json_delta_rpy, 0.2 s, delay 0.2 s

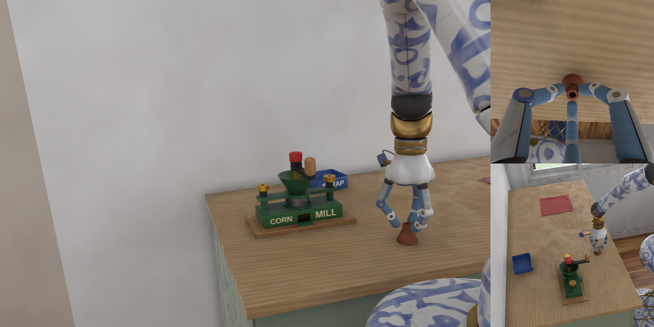R 439 -85 43, 0 0 -100, -44 -90 0, 26, tips 0 -22 145, 18 10 145, -18 10 145. Base. Camera -213 364 369, 96 -17 -23, -19 -98 -8

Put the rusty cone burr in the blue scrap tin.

{"arm": {"grip": 0.19, "thumb": {"thumb_x": 0.0, "thumb_y": 0.5, "thumb_z": 1.2}, "index": {"index_x": 0.6, "index_y": 0.4, "index_z": 1.4}, "middle": {"middle_x": -0.4, "middle_y": 0.1, "middle_z": 1.4}}}
